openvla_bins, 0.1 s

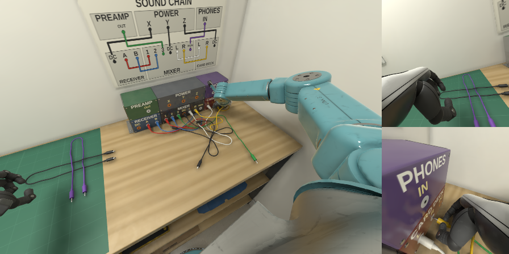R 152 -109 808, -36 35 87, 88 -19 44, 1, tips 19 33 108, 19 53 110, 7 46 62. L -444 164 387, 3 29 96, 76 62 -21, 12, tips 17 -28 107, 17 -66 108, 6 -44 74. Base. Head -33 45. Camera 509, 0 -71 -71

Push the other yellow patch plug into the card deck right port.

128 127 128 128 128 128 0 128 128 128 128 128 128 128 128 128 128 128 128 128 128 128 31 128 128 128 128 128 128 128 128 128 128 128 128 128 128
